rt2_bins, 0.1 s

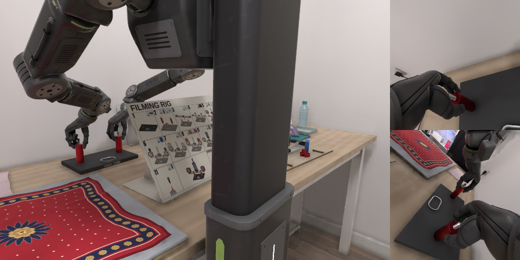R 596 -108 82, 0 1 -100, 15 99 1, 22, tips 13 21 105, 20 56 105, 5 55 105, -8 33 55, -18 33 50. L 590 60 85, 0 0 -100, -85 -52 0, 22, tips 13 -21 104, 20 -55 105, 6 -58 106, -8 -34 55, -18 -33 50. Base. Camera -361 460 356, 66 -72 -22, -74 -67 1

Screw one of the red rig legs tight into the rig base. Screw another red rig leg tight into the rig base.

0 127 128 128 128 128 98 237 128 129 127 128 128 128 128 128 128 128 128 127 128 128 127 127 128 128 128 128 99 236 128 127 128 128 129 128 128 128 128 128 128 127 128 128 128 128 128 128
